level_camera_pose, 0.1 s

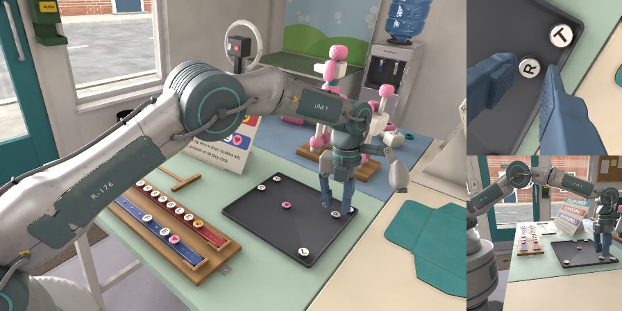R 308 508 637, 14 99 -9, 82 -16 -54, 28. Base. Camera 1370, 2 50 87, 100 -4 0
R577627409514599491582484446028 B500500500

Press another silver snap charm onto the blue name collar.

R577629409515598490581482444028
